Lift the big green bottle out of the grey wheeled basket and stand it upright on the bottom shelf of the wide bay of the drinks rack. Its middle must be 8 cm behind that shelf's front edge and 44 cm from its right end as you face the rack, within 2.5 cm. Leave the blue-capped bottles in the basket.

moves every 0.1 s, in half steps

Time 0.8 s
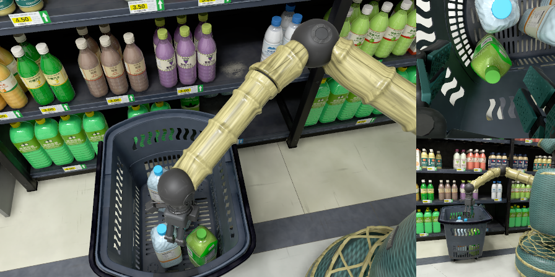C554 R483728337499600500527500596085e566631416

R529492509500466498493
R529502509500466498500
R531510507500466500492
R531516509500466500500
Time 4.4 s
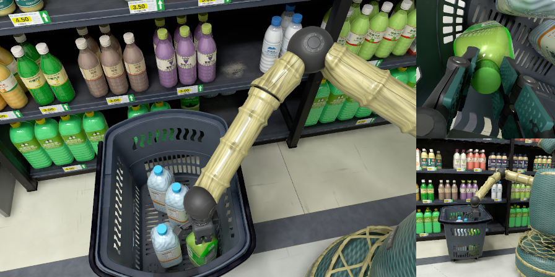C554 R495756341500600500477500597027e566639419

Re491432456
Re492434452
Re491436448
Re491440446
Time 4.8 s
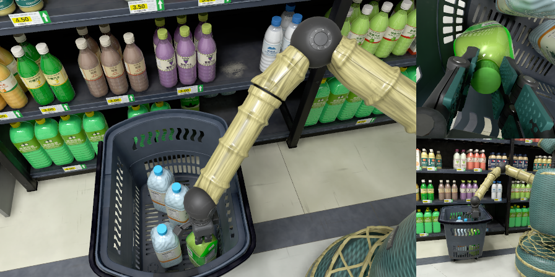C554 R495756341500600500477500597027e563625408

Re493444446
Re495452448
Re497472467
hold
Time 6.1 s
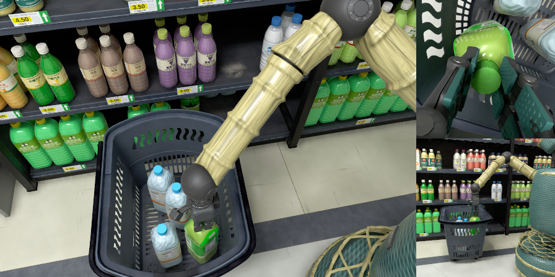C554 R495725341500600501477500597027e574599402

R500376500e545450508
R500376500e545452508
R498376500e542454505
R498376500e540456501
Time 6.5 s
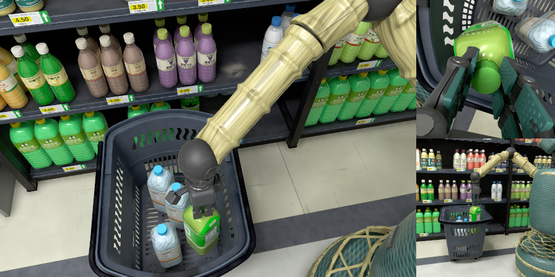C554 R496701341500600500477500597027e583589404

R498378500e541458499
R502376500e536476514
R504376503e532488526
R513382508498504502500e539480521
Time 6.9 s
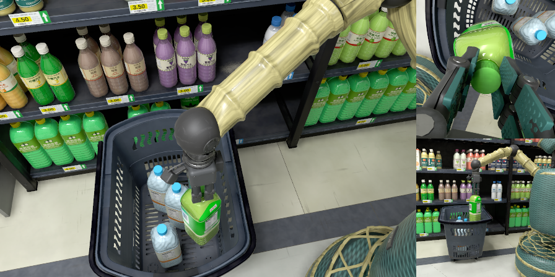C554 R496676341500600500477500597027e591583407

R526386515500508500500e551464513
R547394524500514500500e566456515
R565414535500518500500e580456522
R584440545500522500500e592462532
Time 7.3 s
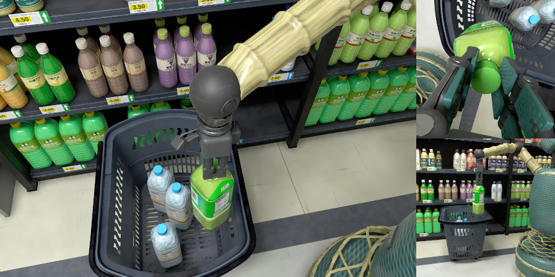C554 R505657346499600500487500599027e605575411

R595460549500526498500e597466537
R597478551500528498500e597474537
R597488553500528498500e599480537
R599490553500528500500e602484535
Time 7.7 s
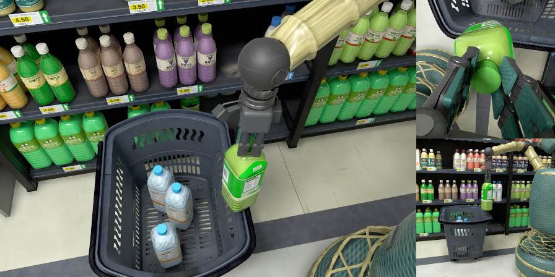C554 R526653357500600500507500600027e627569419

R599490553500528500500e604488534
R597490551500528498500e604492530
R597494553500528498500
R596502555500528498500e598532557
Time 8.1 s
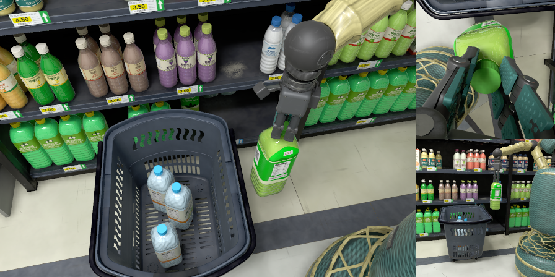C554 R547653369500600500528500596027e650568427

R592516556500530500500e589544560
R581538558500532498500e581536546
R568554552500530498500e568528532
R551572547500528498500e546526526
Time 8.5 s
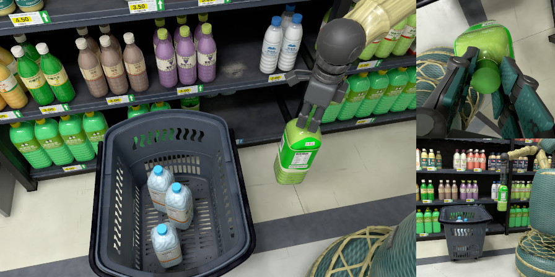C554 R563660379500600500546500589027e667576438

R539584545500528500500e530528525
R526590541502526500500e512526522
R516592537502524500500e495524519
R509594532500522500500e481524517
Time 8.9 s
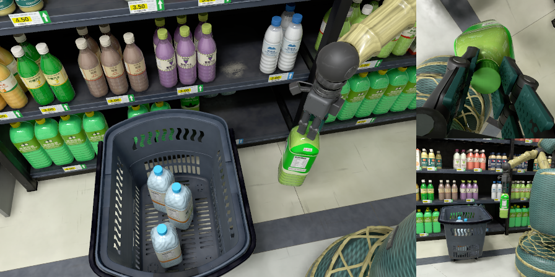C554 R571680389500600500563500578027e670583443

R503594529500520500500e471520515
R501596529500518500500e461524514
R499596528502518500500e457524515
R502598527502520500500e453526514
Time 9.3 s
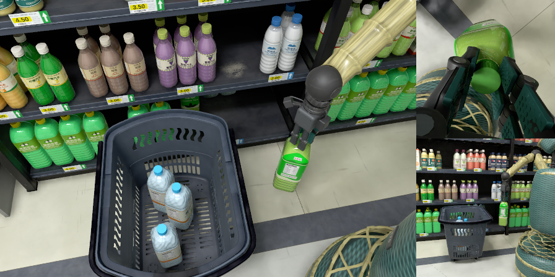C554 R572707396500600500575500566027e662588448

R500596526500520500500e447514503
R499596528500518500500e441512500
R499596528500518500500e438524506
R502596527502518500500
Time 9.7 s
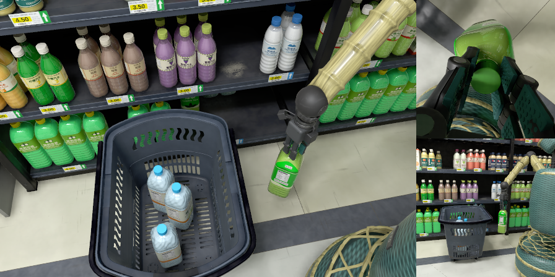C554 R571730402500600499584500555027e649593450

R500598524502516500500
R498596522502514500500
R499596518500512500500
R500588512500508500500
